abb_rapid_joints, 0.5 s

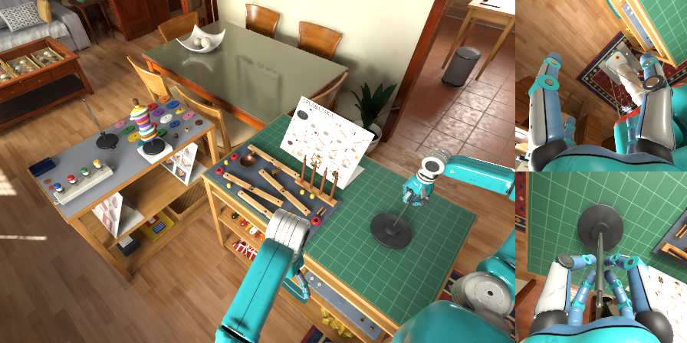R joints 88 121 -102 106 -76 76 -160, 279 -612 241, 0 -1 -100, 93 -36 1, 20, tips 0 -19 122, 15 0 121, 0 14 121, -15 0 121. L joints 114 25 -68 74 -68 103 -14, 418 -13 429, 0 0 -100, -1 -100 0, 126, tips 0 73 123, 73 0 123, 0 -73 123, -73 0 123. Torso joints 487. Base. Camera 269 222 1133, 45 -47 -76, -74 -67 -2
T_ROB_R: MoveAbsJ [88.3,121.1,-101.6,105.8,-76.0,76.1,-160.4], vmax, fine, tool0;
T_ROB_R: g_MoveTo 20.0;
T_ROB_R: Set_thumb [0.0,-18.9,121.8];
T_ROB_R: Set_index [14.7,0.0,121.3];
T_ROB_R: Set_middle [0.0,14.5,121.4];
T_ROB_R: Set_ring [-14.6,0.0,121.5];
T_ROB_L: MoveAbsJ [113.9,25.5,-67.9,73.6,-68.2,102.7,-14.0], vmax, fine, tool0;
T_ROB_L: g_MoveTo 126.1;
T_ROB_L: Set_thumb [0.0,72.7,123.1];
T_ROB_L: Set_index [72.8,0.0,123.1];
T_ROB_L: Set_middle [0.0,-72.8,123.1];
T_ROB_L: Set_ring [-72.8,0.0,123.1];
Set_torso [487.4];
Set_base [0.0,0.0,0.0];

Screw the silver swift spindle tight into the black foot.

T_ROB_R: g_MoveTo 26.4;
T_ROB_R: Set_thumb [0.0,-19.6,123.1];
T_ROB_R: Set_index [19.6,0.0,123.6];
T_ROB_R: Set_middle [0.0,19.9,123.0];
T_ROB_R: Set_ring [-20.2,0.0,123.5];
Set_base [0.1,0.0,0.0];
